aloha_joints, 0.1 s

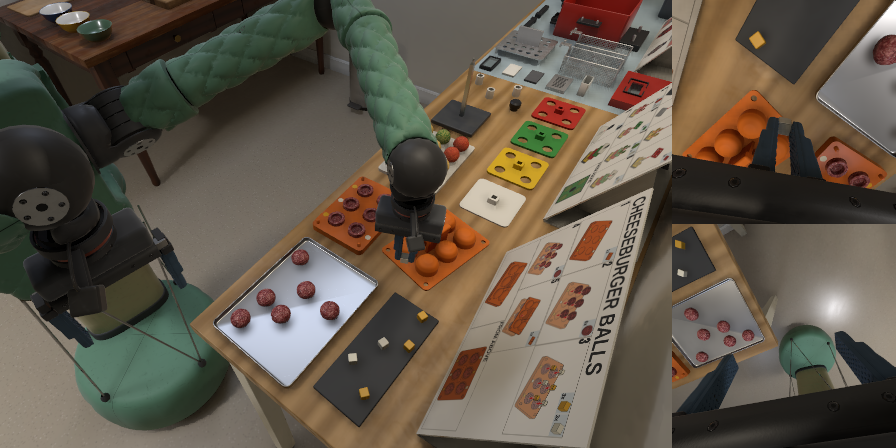R joints 116 22 -86 102 -64 98 -97, 637 78 1139, 0 0 -100, 0 -100 0, 110. L joints -40 116 40 105 108 -81 -26, 715 498 949, 1 0 -100, -84 -54 0, 14. Torso joints 490. Base. Camera 1010 108 1579, -52 41 -75, 65 76 -4
[-0.691, 2.032, 0.690, 1.832, 1.888, -1.419, -0.462, 0.13, 2.028, 0.384, -1.503, 1.784, -1.109, 1.704, -1.696, 1.00, 0.490, 0.000, 0.000, 0.000]

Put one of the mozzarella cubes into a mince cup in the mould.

[-0.612, 1.900, 0.672, 1.905, 1.829, -1.502, -0.569, 0.10, 2.028, 0.384, -1.502, 1.782, -1.108, 1.705, -1.697, 1.00, 0.489, 0.000, 0.000, 0.000]
